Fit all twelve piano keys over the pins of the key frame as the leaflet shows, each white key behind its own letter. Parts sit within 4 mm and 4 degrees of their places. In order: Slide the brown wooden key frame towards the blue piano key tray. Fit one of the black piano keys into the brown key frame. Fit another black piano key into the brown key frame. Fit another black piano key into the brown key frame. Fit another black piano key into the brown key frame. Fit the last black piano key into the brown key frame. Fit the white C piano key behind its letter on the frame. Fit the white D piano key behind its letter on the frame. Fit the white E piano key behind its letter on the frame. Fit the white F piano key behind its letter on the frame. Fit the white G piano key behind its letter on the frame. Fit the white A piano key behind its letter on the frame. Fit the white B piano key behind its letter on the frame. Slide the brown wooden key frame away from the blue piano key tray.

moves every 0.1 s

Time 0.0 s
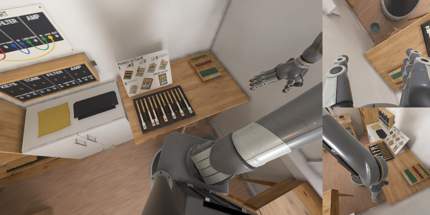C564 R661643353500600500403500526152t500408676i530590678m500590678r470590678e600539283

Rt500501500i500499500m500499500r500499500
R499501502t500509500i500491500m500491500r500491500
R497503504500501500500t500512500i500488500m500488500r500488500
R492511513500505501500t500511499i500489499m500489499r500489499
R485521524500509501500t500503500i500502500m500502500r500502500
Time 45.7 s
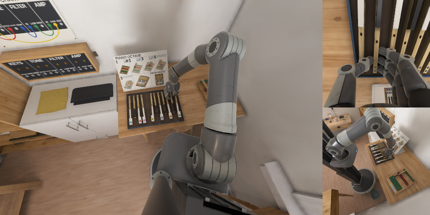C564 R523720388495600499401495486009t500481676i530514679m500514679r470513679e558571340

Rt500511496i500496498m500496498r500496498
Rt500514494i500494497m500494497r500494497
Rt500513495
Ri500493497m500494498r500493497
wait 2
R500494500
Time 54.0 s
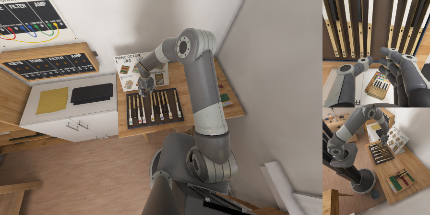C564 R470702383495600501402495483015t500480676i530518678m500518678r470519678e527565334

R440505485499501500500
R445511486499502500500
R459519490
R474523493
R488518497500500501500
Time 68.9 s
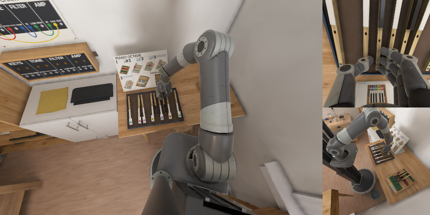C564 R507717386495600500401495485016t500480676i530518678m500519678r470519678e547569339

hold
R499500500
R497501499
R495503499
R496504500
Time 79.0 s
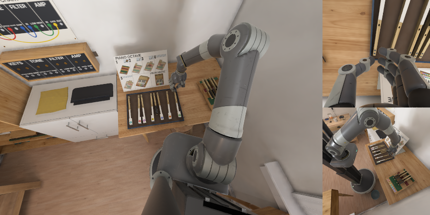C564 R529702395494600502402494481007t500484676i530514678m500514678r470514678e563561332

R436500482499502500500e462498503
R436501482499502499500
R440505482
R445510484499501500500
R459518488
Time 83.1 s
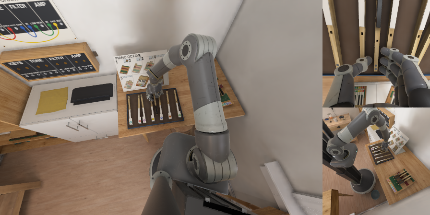C564 R488719383495600499401495486020t500476675i530519678m500520677r470520677e534572339

R500506500t500503499i500499500m500499500r500499500
R500505500t500507498i500498500m500498500r500498500
R499504500t500511496i500496499m500496499r500496499
Rt500509497i500496499r500496499
Rm500497499r500497499
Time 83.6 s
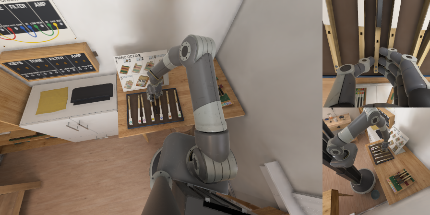C564 R488720383495600499401495486008t500484673i530515677m500516677r470516677e533573340

Rt500496502i500502501m500502501r500502501
Rt500501500i500499500m500499500r500499500
Rt500506498i500497499m500497499r500497499
Rt500509497m500496499r500496499
Ri500496499m500496499r500496499
hold
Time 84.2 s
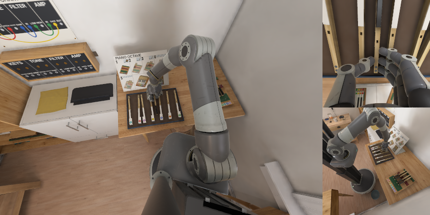C564 R488720383495600499401495486008t500484674i530515677m500515677r470516677e533573340

Rm500496499r500496499
Rt500508497i500496499
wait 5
Rt500506498i500497499m500497499r500497499
Rt500502500i500499500m500499500r500499500
R500500500t500499500i500501500m500501500r500501500
R500497500
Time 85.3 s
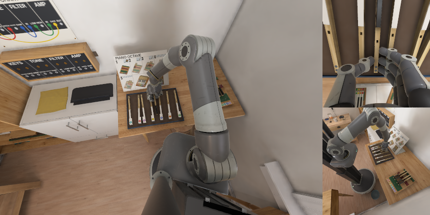C564 R488720383495600499401495486010t500483674i530516677m500516677r470516677e533573340

R500493500
R500485500
R500480500
R501484500t500498501i500501501m500501501r500501501
R501491500i500502501m500502501
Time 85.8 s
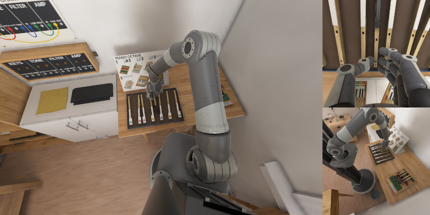C564 R488712383495600499401495486011t500483674i530516677m500517678r470517678e535568338

Rt500497502r500502501
Rt500497501r500501500
Ri500501500
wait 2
R500502500500499500500
R500504500
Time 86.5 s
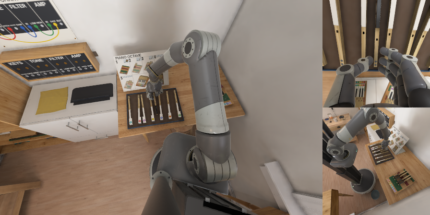C564 R488713383495600499401495485015t500480676i530518678m500518678r470518678e535568337

R500508500
R500513500
R500515500
R500513500
R500509500
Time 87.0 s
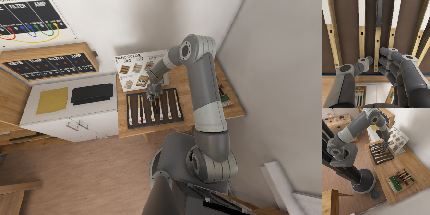C564 R488719383495600499401495485015t500480676i530518678m500518678r470518678e534572339

R499505500
R499502500
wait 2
Rt500504500i500496500m500495500r500495500
hold
Rt500504500m500495500
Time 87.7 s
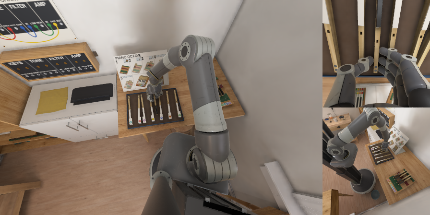C564 R488720383495600499401495485010t500482676i530515678m500515678r470515678e533573340

Rt500499500i500496500m500498500r500495500
Rt500502499i500499500r500499499
Rt500507497i500498499m500496498r500497498
Rt500513495i500496498m500494498r500496498
Rt500513495i500495498r500495498
Rm500494498
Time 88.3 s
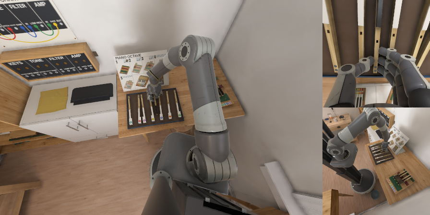C564 R488720383495600499401495485007t500483675i530514678m500514678r470514678e533573340

Ri500494498r500494498
Rm500493497
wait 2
R500494500
R501485500
R503469500
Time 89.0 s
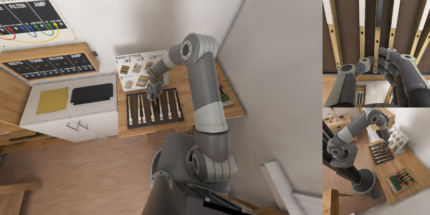C564 R488716383495600499401495485007t500483675i530514678m500513678r470513678e534571339

R508457502500499500500
R522459506
R537469510500499501500
R552484515
R562495519500498500500
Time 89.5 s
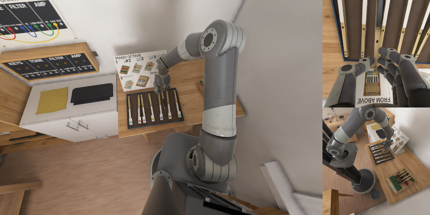C564 R507699389494600500402495483007t500483675i530514678m500513678r470513678e547559333

R565500519500498500500
R566500519500499501500
R567500519500499501500
R566500519500498500500
R565501519500498500500
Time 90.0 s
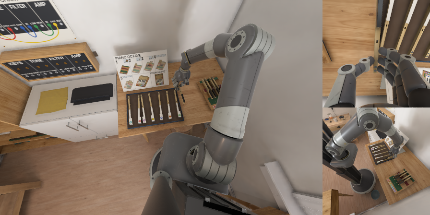C564 R543700399493600500402493479007t500483675i530514678m500513678r470513678e569562332

R565500519501498500500
R566500519
R566500519501499500500
R565500519501498500500
R565500519
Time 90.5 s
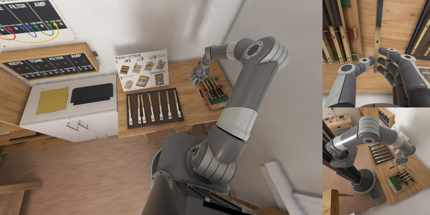C564 R579700409492600501403493476007t500483675i530514678m500513678r470513678e587570329

R566500519501499500500
R566500519501498501500
R565500519
R564500518501499500500
R555501516
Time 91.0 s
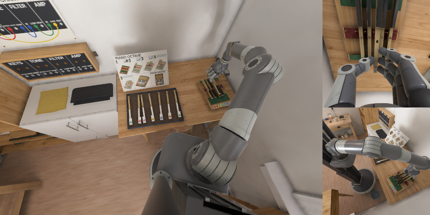C564 R615700419491600502404491473007t500483675i530514678m500513678r470513678e599587330

R545500514501499499500
R535502511501498499500
R525505507
R514508504
R506508503
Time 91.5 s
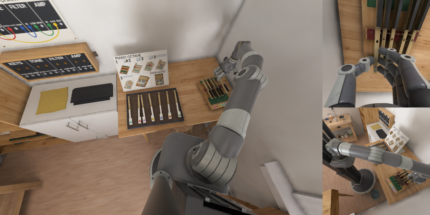C564 R629702423491600502405492471007t500483675i530514678m500513678r470513678e599604334

R501506501
hold
R500500500
hold
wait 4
R500500499500500501500
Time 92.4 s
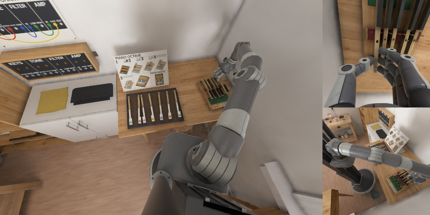C564 R629703423491600502404492471007t500483675i530514678m500513678r470513678e599606334

R500501498500500502500
R500503498
R500504499499500501500
R500506500
R500508500500500500500
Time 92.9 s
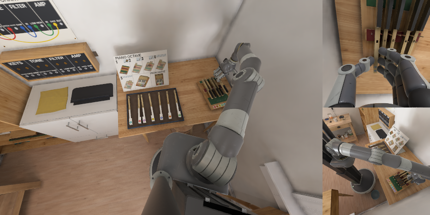C564 R630705422489599502405490472007t500483675i530514678m500513678r470513678e599609334

R500507499502500501500
R500505499503500501500
R501503499503500500500
R500502499502500500500
hold
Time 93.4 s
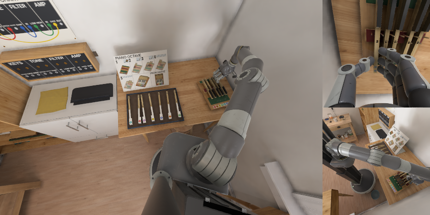C564 R629708422488599506405490471007t500483675i530514678m500513678r470514678e602607332

R500499500
hold
hold
hold
R500500500500501500500
Rt500508497i500495498m500495498r500496499
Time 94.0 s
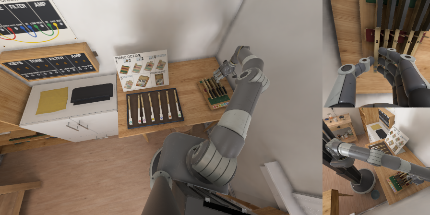C564 R629708422488599506405490472007t500483675i530514678m500513678r470514678e602607332

Rt500503499i500498499m500498499r500499499
Rt500499500i500501500m500501500r500501500
Rt500498500i500502500m500502500r500502500
Rt500498500i500503500m500503500r500502500
Rm500502500r500502500
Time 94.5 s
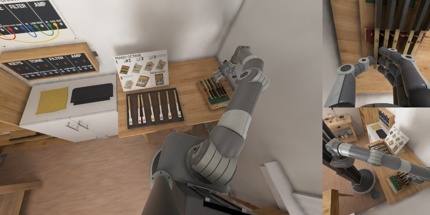C564 R630708422488599506404490472012t500481676i530516678m500516678r470516678e602606332

Ri500502500m500503500r500502500
Rt500499500i500502500r500502500
hold
Rt500499500
Rr500501500
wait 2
R500493500
R498486499
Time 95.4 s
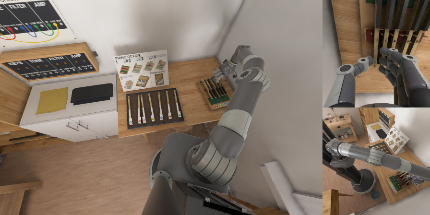C564 R629706422488599506404490472016t500480676i530518678m500518678r470518678e602606332

R490484497
R480487494500501500500
R466492491
R454497488499501500500
R444499486499502500500e492465494
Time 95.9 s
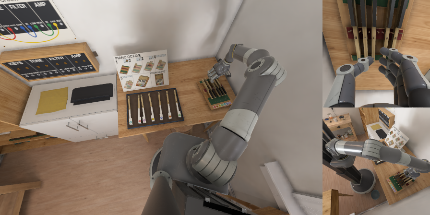C564 R612702418489599506404491474016t500480676i530518678m500518678r470518678e602589329

R438499484499502500500e488467496
R436499483499502499500e482469499
R435500483e479473501
R435499483499502500500e475476503
R436499483498502500500
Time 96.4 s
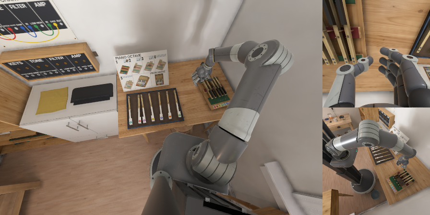C564 R577701409490599505403492478016t500480676i530518678m500518678r470519678e591572328

R436499483498502500500
R435500483499502500500
R436500483499502500500
R436500484
R436500484499501500500
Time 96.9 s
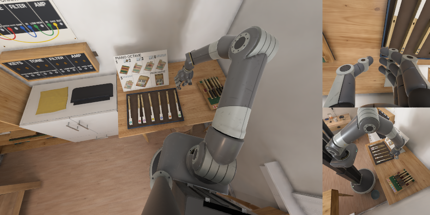C564 R541702400491600504402492481016t500480676i530518678m500518678r470519678e573563331

R436499483499502499500
R435499483499502499500
R435499483499502500500
R436500483499502500500
R436500483499502500500
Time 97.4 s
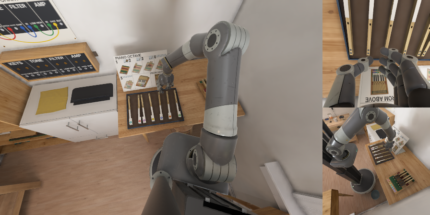C564 R506701391493600502401493486016t500480676i530518678m500518678r470519678e551560334

R436500483499502500500
R436500483499502499500
R436500483
R436500484499501500500
R439504484499502500500
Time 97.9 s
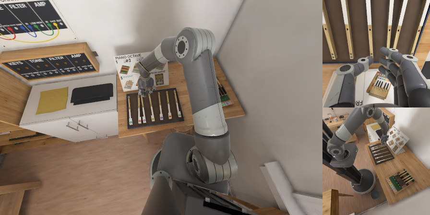C564 R470702383494600501401494489016t500480676i530518678m500518678r470519678e528563333

R444509485499502500500
R456517488
R470523493
R486520497
R496512499
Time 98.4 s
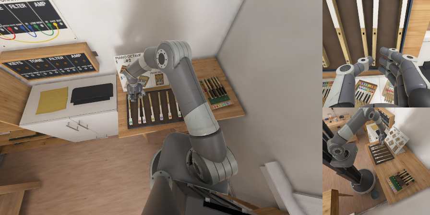C564 R453711378495600500401495491016t500480676i530518678m500519678r470519678e513573334

R500504500
R500501499500500500500
hold
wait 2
R501500500
R500502500500501500500
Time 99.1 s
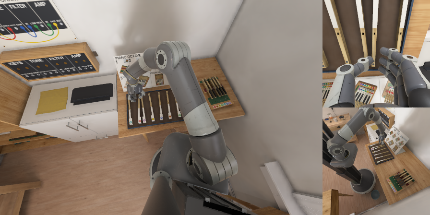C564 R453712378495600500401495491016t500480676i530518678m500519678r470519678e512574334

R500505500
R500506499
R501505500
R501505500
R500505500
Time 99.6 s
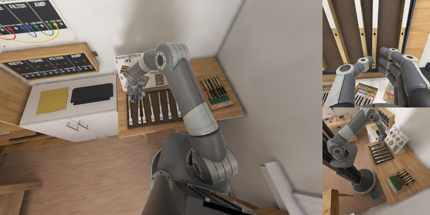C564 R453715378495600500400495492016t500480676i530518678m500519678r470519678e511576335

R500505500
R500505500
R501504500
R502502500
R503501500
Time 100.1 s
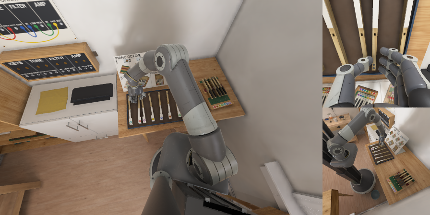C564 R453717378495600500400495492016t500480676i530518678m500519678r470519678e511577335

R504500500
R505500501
R506500501
R506500500
R505500500
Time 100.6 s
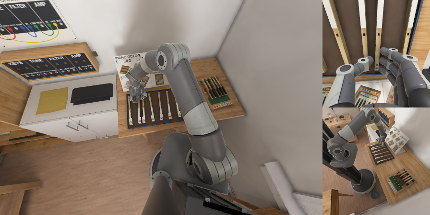C564 R456717378495600500400495492015t500480676i530518678m500519678r470519678e513576336

R503499500
hold
R500500500
R498501500
R496502500
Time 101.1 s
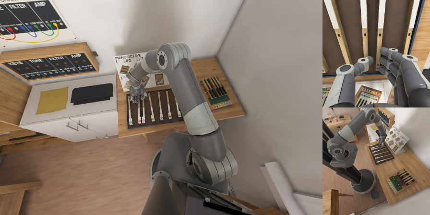C564 R456717378495600500400495492016t500480676i530518678m500519678r470519678e513576336

R496503500
R497504499
R498505499
R499505500
R499504500
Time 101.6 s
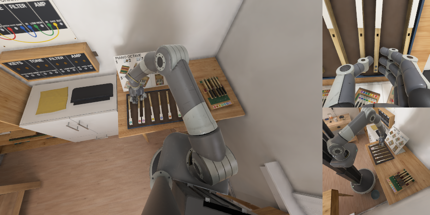C564 R454719378495600500400495492015t500480676i530518678m500519678r470519678e511579336

R500503500
R500502500
hold
Rt500503500i500496500m500496500r500496500
Rt500504500m500495500
Ri500496500m500495500r500495500
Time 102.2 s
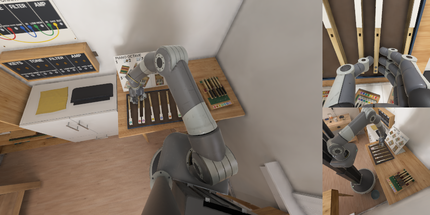C564 R454720378495600500400495492012t500481676i530516678m500516678r470516678e511579336

Rt500501500i500495500m500495500r500495500
Ri500499500m500499500r500499500
Rt500505498i500498499m500497499r500498499
Rt500510496i500497498m500496498r500497498
Rt500513495i500495498m500494497r500495498
Ri500495498r500495498
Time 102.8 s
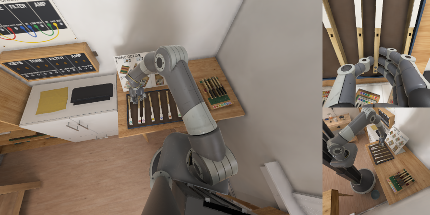C564 R454720378495600500400495492008t500483675i530514678m500514678r470514678e511579336

Ri500494498m500493497r500494498
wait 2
R500494500
R501485500
R503468501
R508456502
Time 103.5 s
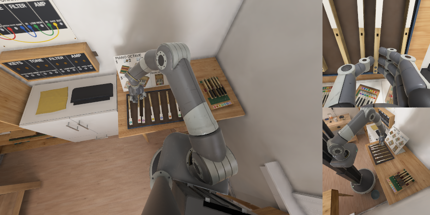C564 R455713378495600500401495491008t500483675i530514678m500514678r470514678e513574334

R522458506500499500500
R537469509
R552483513499498500500
R561494516499497500500
R566500517500498500500
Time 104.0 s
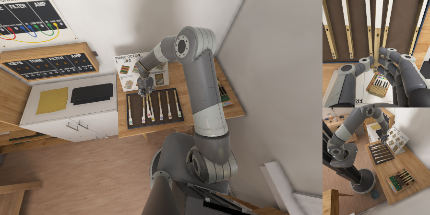C564 R477699384494600500401494488008t500483675i530514678m500514678r470514678e530561333

R567500517500498500500
R567499516500497500500
R566500517500497500500
R566500517500498500500
R566500517500498500500
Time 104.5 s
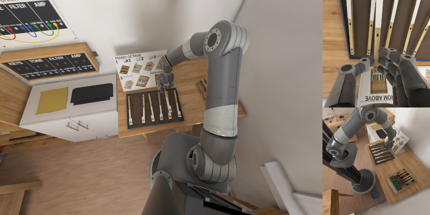C564 R513699393494600501402494483008t500483675i530514678m500514678r470514678e553560333

R566500517500498500500
R566500516501498500500
R567500517501498500500
R567500517500497500500
R566500517500497500500
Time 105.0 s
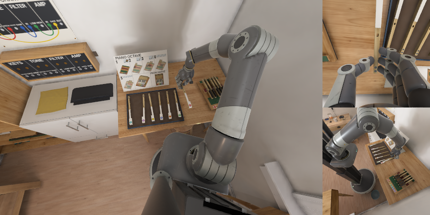C564 R550699402493600501403493479008t500483675i530514678m500514678r470514678e574563331

R565500516501498500500
R566499517501498500500
R565499517501498500500
R560500516501498500500
R552501513500498500500
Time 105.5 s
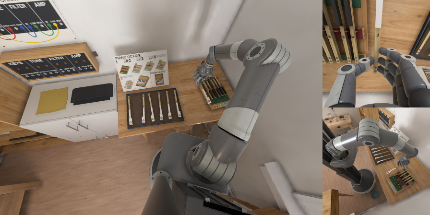C564 R585699410492600502404493474008t500483675i530514678m500514678r470514678e591573329

R537503509
R522506506501499499500
R509508503
R502507501
R499504500
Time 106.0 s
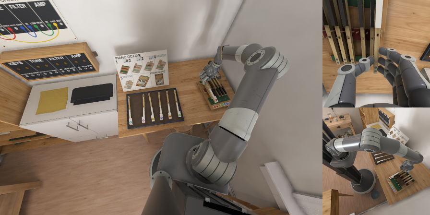C564 R597702413492600502404493472008t500483675i530514678m500514678r470514678e595579329

hold
hold
R500500499
hold
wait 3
R500501499
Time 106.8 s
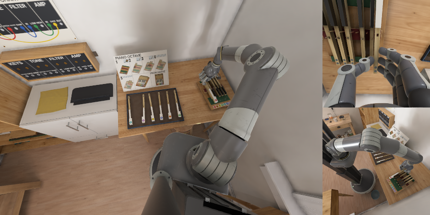C564 R597703413492600502404493472008t500483675i530514678m500514678r470514678e595579329

R500503499
R500506499
R500508500
R500509500501500500500
R500507500502500500500
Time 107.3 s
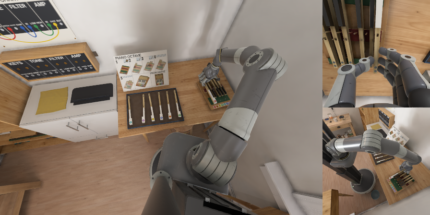C564 R597707413492600503404493473008t500483675i530514678m500514678r470514678e596581330

R500505499503500501500
R500503499503500501500
R501502499
R500500500501500500500
R500500500
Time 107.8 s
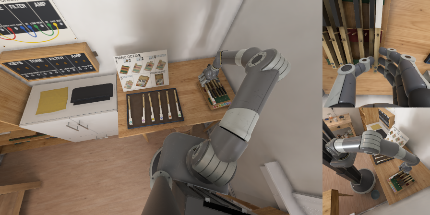C564 R597708413491599507404494472008t500483675i530514678m500514678r470514678e597581329

hold
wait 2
Rt500508497i500495498m500495498r500496498
Rt500503499i500498499m500498499r500498499
Rt500499500i500501500m500501500r500501500
Rt500498500i500502500m500502500r500502500
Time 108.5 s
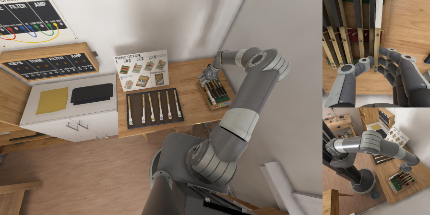C564 R597708413491599507404494472010t500482676i530515678m500515678r470515678e597581329

Rt500498500i500502500m500502500r500502500
Rr500502500
Ri500502500m500502500r500502500
Rm500502500
hold
